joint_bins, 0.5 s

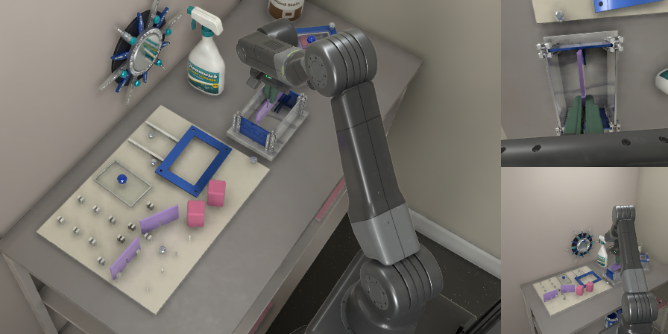R joints 27 54 68 -3 57 63, 569 -340 131, 0 -6 -100, 100 3 0, 3. Torso joints 537. Base. Camera 78 642 1445, 26 -49 -83, -82 -57 8

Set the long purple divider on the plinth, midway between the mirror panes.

132 136 123 138 129 119 1 128 128 128 128
